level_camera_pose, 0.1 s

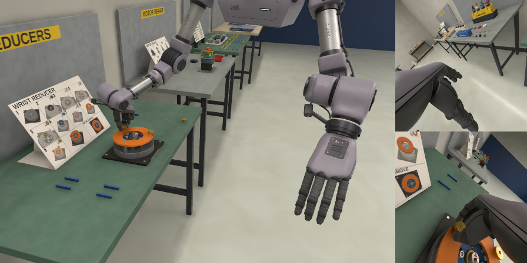R -329 595 1186, 0 100 0, 28 0 96, 23, tips 15 27 125, 22 65 125, 5 66 125, -12 43 56, -28 40 51. L 251 392 473, 0 100 0, 57 0 82, 96, tips 15 12 123, 26 -105 124, 5 -106 125, -16 -106 122, -40 -102 103. Base. Camera 692, 1 46 89, 100 -3 0
R418649547500600500528500596023t500500500i500500500m500500500r500500500l500500500 L563598368500600500557500582096t500500500i500500500m500500500r500500500l500500500 B500500500

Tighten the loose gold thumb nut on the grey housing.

R418649547500600500486500599026t500497500i500503500m500503500
